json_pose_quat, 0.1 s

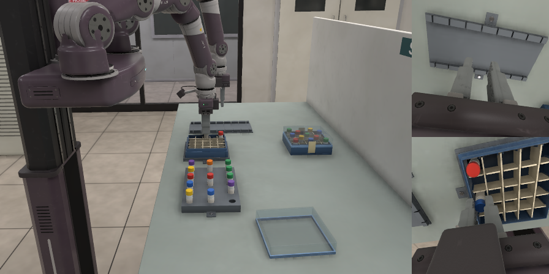R 336 188 67, 0 0 -100, -1 -100 0, 16. L 387 396 106, -1 0 -100, 100 -1 -1, 26. Base. Camera 330 -1056 510, 0 94 -35, 100 -1 -1
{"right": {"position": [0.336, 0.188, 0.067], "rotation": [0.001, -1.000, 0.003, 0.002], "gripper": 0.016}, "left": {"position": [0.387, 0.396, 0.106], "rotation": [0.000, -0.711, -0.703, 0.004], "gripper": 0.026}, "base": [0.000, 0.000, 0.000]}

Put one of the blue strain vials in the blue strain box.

{"right": {"position": [0.337, 0.187, 0.057], "rotation": [0.002, -1.000, 0.003, 0.002], "gripper": 0.000}}
